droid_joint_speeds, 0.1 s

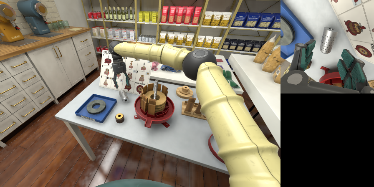R joints 104 -7 76 61 -63 -95 -147, 757 262 887, -21 -13 -97, 53 -85 0, 68. Torso joints 495. Head 11 40. Camera 135 16 1353, 75 14 -64, 19 -98 0

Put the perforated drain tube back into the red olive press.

[-0.10, -0.06, -0.07, -0.09, -0.04, 0.06, -0.04, 0.39, -0.011, 0.00, 0.00]
